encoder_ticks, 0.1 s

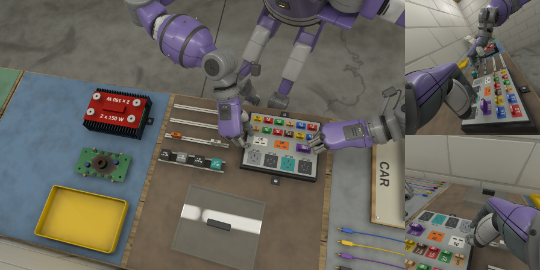R joints 125 19 -91 103 -120 54 -93, 524 145 74, -12 45 -88, 96 28 1, 10, tips 15 29 125, 16 64 126, 7 44 71, -10 41 65. L joints 132 93 -96 112 132 -49 -46, 458 297 99, 15 -32 -94, -61 72 -34, 0, tips 21 -44 81, 17 -48 125, 6 -43 74, -10 -40 66. Torso joints 324. Base. Camera 800 255 827, -27 -28 -92, -54 84 -9
3467,2267,1011,3215,679,2658,995,10,15,29,125,16,64,126,7,44,71,-10,41,65,3546,3109,954,3317,3547,1487,1527,0,21,-44,81,17,-48,125,6,-43,74,-10,-40,66,324,0,0,2048

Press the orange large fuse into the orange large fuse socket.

3461,2363,1013,3225,732,2610,892,10,15,30,125,16,64,126,7,44,73,-10,40,66,3543,3096,959,3326,3534,1501,1550,0,21,-44,81,17,-48,124,6,-43,74,-10,-40,66,324,0,0,2048
